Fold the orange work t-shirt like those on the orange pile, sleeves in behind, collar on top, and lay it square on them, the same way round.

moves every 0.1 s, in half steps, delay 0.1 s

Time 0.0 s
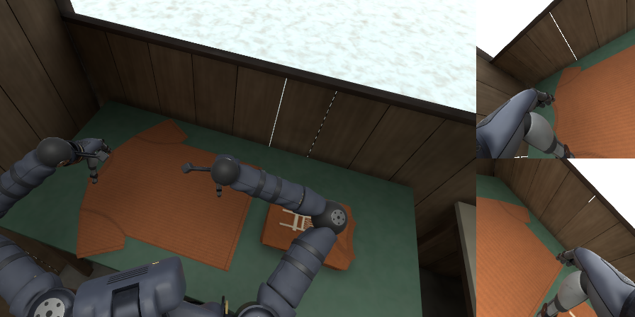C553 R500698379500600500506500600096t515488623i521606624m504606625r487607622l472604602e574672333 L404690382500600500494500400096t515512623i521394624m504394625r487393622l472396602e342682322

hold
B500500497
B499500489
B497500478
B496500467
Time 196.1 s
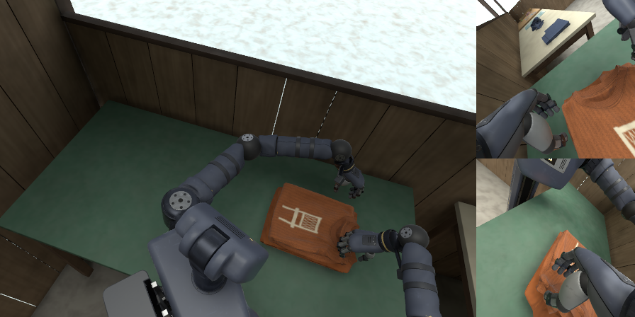C553 R613731327509600497405510530041t515519624i521575625m504575625r488575621l472578609e610680249 L619729386492600502405492531041t515482624i521425625m504425625r488424621l472423609e523693409

R501514504497500494500 L512524486503500506500
R501516504497500494500 L510524488501500504500
R501516504500500494500 L510526488501500504500
R501518504500500494500 L510528491
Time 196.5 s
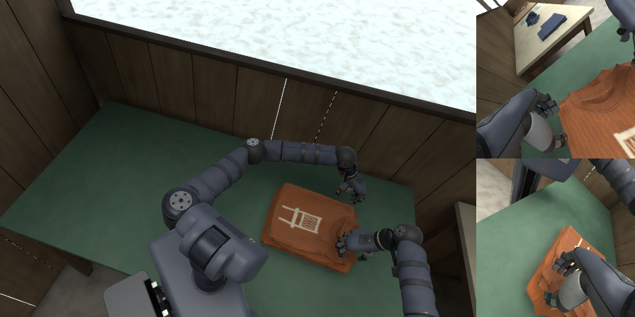C553 R613734328514599495406515530041t515519624i521575625m504575625r488575621l472578609e610681251 L622735383488599504406488531041t515482624i521425625m504425625r488424621l472423609e528695406

R501520501 L509528492501500501500
R501520501499500499500 L507528493501500501500
R503520500 L507530496
R503522500 L507530499
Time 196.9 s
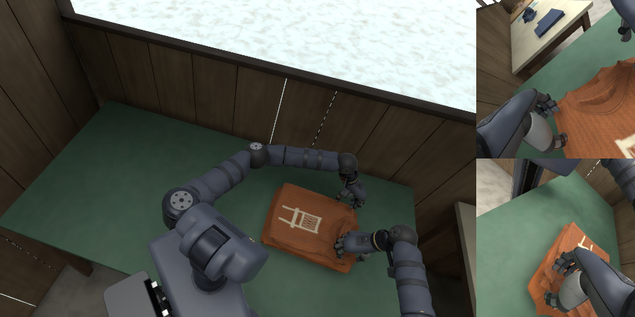C553 R614739328516599495406517530041t515519624i521575625m504575625r488575621l472578609e610682251 L624741382487599504406486531041t515482624i521425625m504425625r488424621l472423609e530697403

R504524499 L506530497
R506524497 L504526499
R507520496 L504520499
R510516496 L504514499
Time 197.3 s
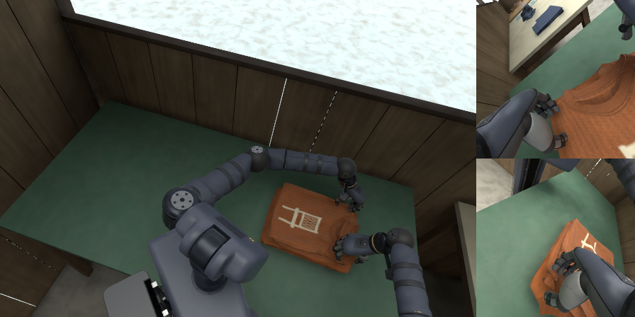C553 R615744328516599495406517530041t515519624i521575625m504575625r488575621l472578609e610685252 L625747382487599505406486531041t515482624i521425625m504425625r488424621l472423609e531700401

R510514496 L506510497
R512512495 L506508497
R513510496 L504506499
R513510496 L504504499
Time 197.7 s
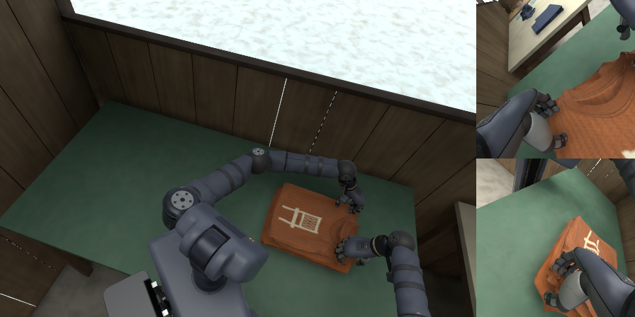C553 R618747327516599495406517530041t515519624i521575625m504575625r488575621l472578609e610687252 L626749381487599504406486531041t515482624i521425625m504425625r488424621l472423609e532702400

R510510496e500496503 L503504497
R510508496e499494499 L501504499
R509506498m500500501e500504500 L503504500
R507506499e500508500
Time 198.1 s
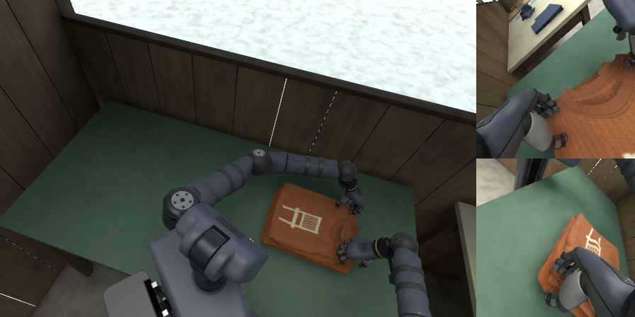C553 R620749326516599495406517530041t515519624i521575625m504575625r488576621l472578609e610687252 L627750381487599505406486531041t515482624i521425625m504425625r488424621l472423609e533702399

R509506498e500504500 L503502500m500499500
R509506498e500502503 L501504499
R506504497 L501502499
R504504499 Li500499500
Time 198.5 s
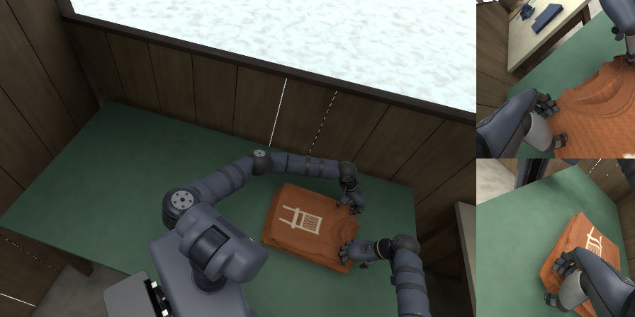C553 R621750326516599495406517530042t515519624i521575625m504576626r488576621l472578609e610688252 L627751381487599505406486531041t515482624i521425625m504425625r488424621l472423609e533702399

R504502499 L501498499m501499501
R504502499 L501502499
Rm500499499
hold
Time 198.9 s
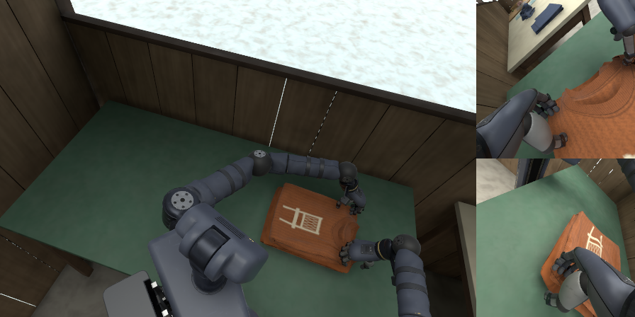C553 R622750325516599495406517530042t515519624i521575625m504576626r488576621l472578609e610688252 L627751381487599505406486531042t515482624i521425625m505425626r488424621l472423609e533703399

Lm499500499
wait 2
R500504500
L500502500
R501504499
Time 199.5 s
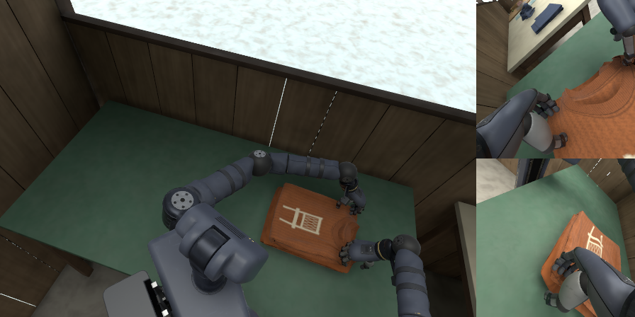C553 R622751325516599495406517530041t515519624i521575625m504575625r488576621l472578609e610689252 L627751381487599505406486531042t515482624i521425625m504425625r488424621l472423609e533703399

R501506499m500501501r499500500 L500502500m500500501
R501506499 L500502500
R501504499
R500504500 L500502500
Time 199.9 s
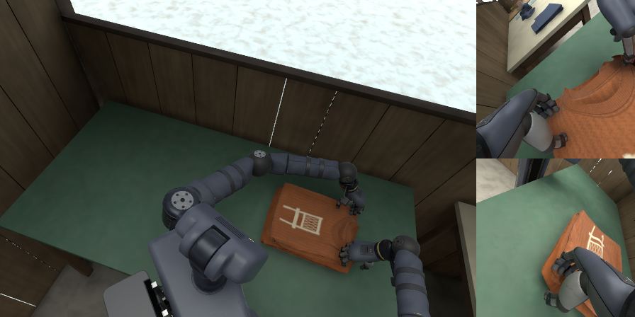C553 R622752325516599495406517530041t515519624i521575625m504575625r487576621l472578609e610689252 L627751381487599505406486531042t515482624i521425625m504425625r488424621l472423609e533703399

R500504500
Rr500499500 L500504500m501499500
hold
R503504500i500500501r501499501
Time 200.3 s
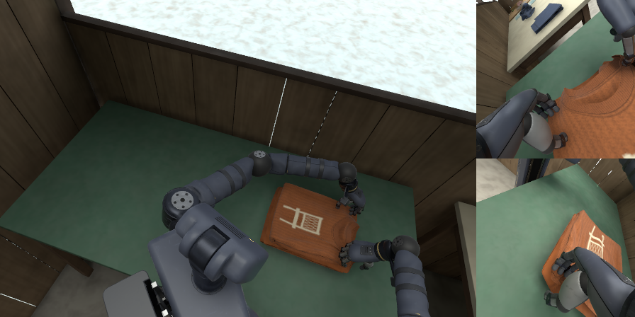C553 R622752325516599495406517530041t515519624i521575625m504575625r487576621l472578609e610689252 L627752381487599505406486531042t515482624i521425625m504425625r488424621l472423609e533703399

Lm500499500
Ri500499501 L500502500
L500504500
R500504500r500500499
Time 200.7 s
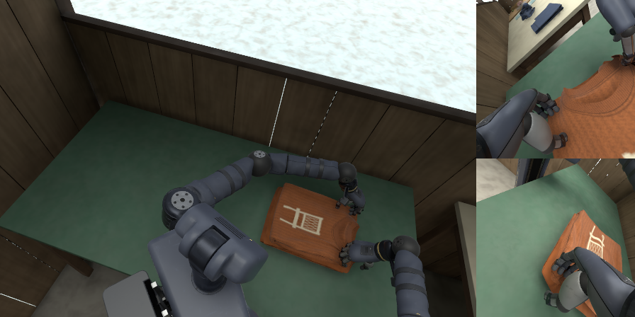C553 R623752325516599495406517530041t515519624i521575626m504575625r488575622l472578609e610689252 L627752381487599505406486531042t515482624i521425625m504425625r488424621l472423609e533703399

Li499500500
L500502500
Ri500500499m500501500
Lm499499500
Ri500501499
Ri500501500 Li501500500
hold
R501500499 L500498500
R501494499i500501500 L500494500
